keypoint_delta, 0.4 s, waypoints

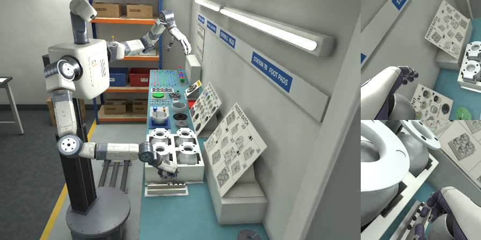R -24 860 990, 5 100 2, 96 -5 26, 5, tips 17 33 106, 18 61 108, 7 44 74, -10 40 66, -21 39 59. L -4 357 1565, 0 100 0, -81 0 59, 96, tips 15 21 118, 21 -114 119, 4 -115 121, -13 -115 117, -28 -113 96. Base. Camera 929, 2 47 88, 100 -4 0

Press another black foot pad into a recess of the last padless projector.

R499518501497500499505499501t500499500i500500500m500500499r500500500l499500499 L500500500t500500500i500499499m500499499r500501500l500500500 B500500500
